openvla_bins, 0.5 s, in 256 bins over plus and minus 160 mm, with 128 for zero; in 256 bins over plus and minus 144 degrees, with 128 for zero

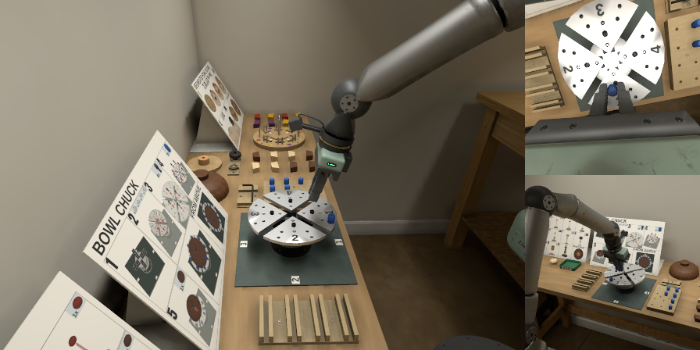R 116 40 738, -23 83 51, 13 -50 86, 15. Base. Camera 556, -2 -87 -50

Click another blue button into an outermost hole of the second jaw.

121 176 89 128 123 125 0 128 128 128
